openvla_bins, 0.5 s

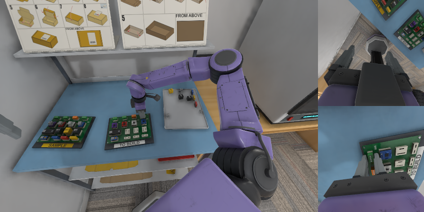R -94 47 675, 0 67 74, 15 73 -66, 22. L -397 87 274, 0 67 74, 82 -43 39, 94. Base. Head -35 48. Camera 571, 0 -67 -74

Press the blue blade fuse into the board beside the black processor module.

139 106 115 128 120 119 59 128 128 128 128 128 128 255 128 128 128 128 128
